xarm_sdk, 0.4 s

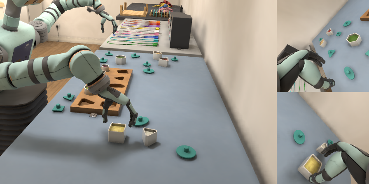R 687 -491 65, 0 0 -100, 100 -4 0, 63, tips 13 1 104, 18 77 105, 4 77 105. L 504 377 141, 0 0 -100, -100 0 0, 49, tips 13 -9 104, 18 -70 105, 4 -70 105. Base. Camera 771 -1134 463, -4 91 -42, 100 7 5
right.set_servo_cartesian([687.0, -490.7, 65.2, -179.7, 0.0, 87.5])
right.set_gripper_position(668)
right.move_thumb(12.6, 1.1, 104.4)
right.move_index(18.0, 77.1, 105.1)
right.move_middle(3.6, 76.9, 104.6)
left.set_servo_cartesian([504.0, 377.2, 140.9, 179.9, -0.1, -89.8])
left.set_gripper_position(516)
left.move_thumb(13.0, -8.6, 104.2)
left.move_index(18.2, -70.1, 105.4)
left.move_middle(3.9, -70.1, 104.8)
base.move(0.0, 0.0, 0.0)

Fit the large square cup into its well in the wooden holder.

right.set_servo_cartesian([687.5, -488.9, 65.5, -179.7, 0.0, 87.7])
right.set_gripper_position(666)
right.move_thumb(12.4, 1.3, 104.4)
right.move_index(18.0, 77.3, 105.0)
right.move_middle(3.7, 77.1, 104.6)
left.set_servo_cartesian([504.0, 377.3, 140.8, 179.9, -0.2, -89.8])
left.set_gripper_position(519)
left.move_thumb(13.0, -8.3, 104.2)
left.move_index(18.2, -70.3, 105.4)
left.move_middle(3.9, -70.3, 104.8)
